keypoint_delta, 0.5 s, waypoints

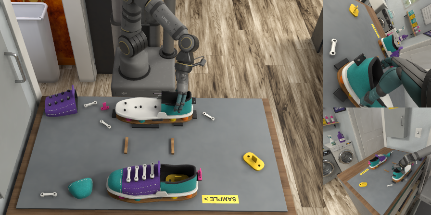R 68 1040 967, -25 97 2, -1 1 -100, 81, tips 12 -11 103, 18 96 99, 3 89 105. Base. Camera 1997, 1 75 67, 100 -1 0

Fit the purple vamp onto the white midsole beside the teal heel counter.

R459465506497500496498497496t500490495i500507497m500510495 B500500500
